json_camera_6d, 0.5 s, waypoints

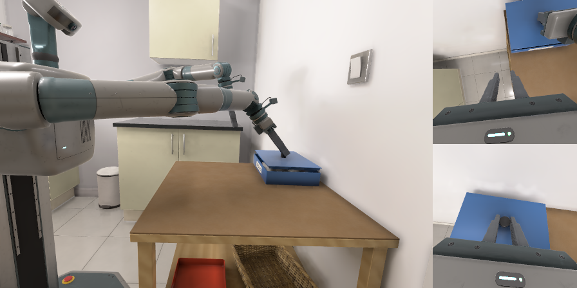R 282 31 913, 61 78 14, 0 18 -98, 29. L 88 -95 1069, 24 95 18, 1 18 -98, 32. Base. Camera 278, 4 -98 -18
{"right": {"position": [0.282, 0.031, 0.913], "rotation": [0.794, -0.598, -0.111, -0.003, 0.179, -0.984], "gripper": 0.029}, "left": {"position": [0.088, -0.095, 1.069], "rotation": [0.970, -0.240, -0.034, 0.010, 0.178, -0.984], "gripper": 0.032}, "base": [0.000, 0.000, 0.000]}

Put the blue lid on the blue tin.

{"right": {"position": [0.280, 0.038, 0.915], "rotation": [0.790, -0.602, -0.120, -0.012, 0.181, -0.983], "gripper": 0.019}, "left": {"position": [0.088, -0.095, 1.069], "rotation": [0.970, -0.240, -0.034, 0.010, 0.178, -0.984], "gripper": 0.032}, "base": [0.000, 0.000, 0.000]}
